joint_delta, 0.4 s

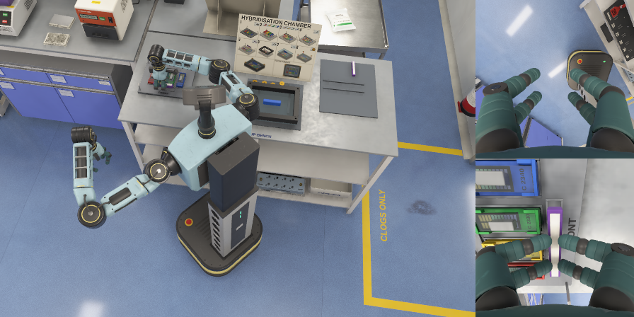R joints 76 19 -70 61 -109 97 88, 587 -129 50, -1 0 -100, -66 75 0, 6, tips 19 -11 109, 19 11 109, -19 11 110, -19 -11 109. L joints 118 94 -100 127 -81 105 -55, 339 370 161, 0 0 -100, 0 -100 0, 38, tips 19 27 131, 19 -27 131, -19 -27 131, -19 27 131. Torso joints 662. Base. Camera -620 486 1660, 35 -34 -88, -66 -75 3

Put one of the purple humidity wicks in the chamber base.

R497507500509500498502494t500503498i500496497m500495497r500504497 L500500500500500500500499i500499500m500499500r500500500
